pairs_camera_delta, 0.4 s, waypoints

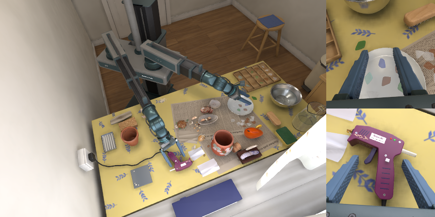R 74 277 1034, 44 83 34, -80 53 -27, 80. L 515 -55 1156, 85 34 41, -6 82 -56, 45. Camera 1031, -11 -57 -82

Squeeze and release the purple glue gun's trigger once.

R: position x=+0 y=+1 z=+0 rotation rx=+0.3 ry=-0.1 rz=+0.1 grip=-40 | L: position x=+0 y=+0 z=+0 rotation rx=+0.0 ry=-0.1 rz=+0.1
